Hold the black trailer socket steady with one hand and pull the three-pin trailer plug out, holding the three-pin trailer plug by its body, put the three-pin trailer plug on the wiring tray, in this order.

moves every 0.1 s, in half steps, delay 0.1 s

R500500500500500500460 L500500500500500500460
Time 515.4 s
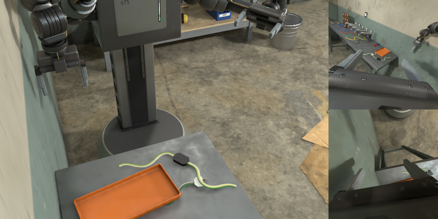C539 R423653463500600500594500534110e453582516 L570631510445507417416489554110e619669611

R509502487497498497460 L499502498503502503460
R523508469494498493460e485490498 L497506495504506509460
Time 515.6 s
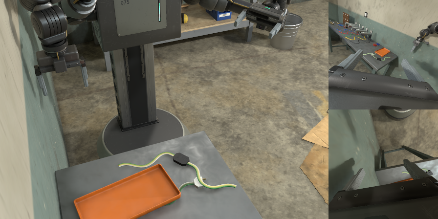C539 R423653462500600500594500534106e453582516 L570631510445507417416489554108e619669611

R540514446489494489460e472482497 L495512489508508516460
R553518428485492483468e463482491 L492516486514512521460
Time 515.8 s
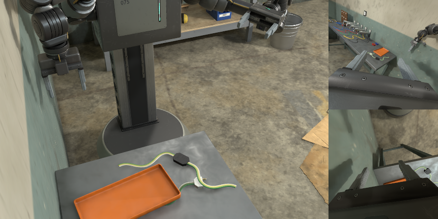C539 R426654459503600497594498535077e452582516 L570632509443506418418485556080e619670610

R565520417481490482500e468500480 L492516486517514525467
R573522408478486481500e475518469 L492516486519518526500
